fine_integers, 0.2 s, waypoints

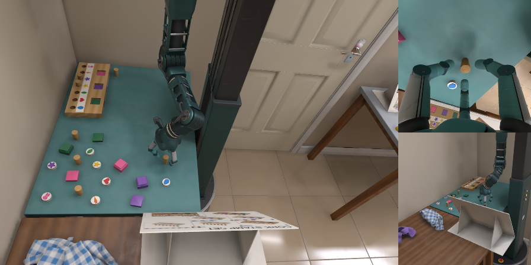R 90 215 56, 0 -1 -100, -100 -1 0, 48, tips 0 -32 153, 28 16 152, -28 16 153. Base. Camera 129 788 919, -16 -62 -77, -99 5 16
8991,21515,5645,22287,-22095,129,4763,0,-3204,15286,2790,1611,15222,-2779,1605,15264,0,0,0

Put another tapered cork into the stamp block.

9007,21434,4338,22332,-22130,5,2627,0,-1904,15286,1790,1011,15222,-1679,1005,15264,-9,-2,5
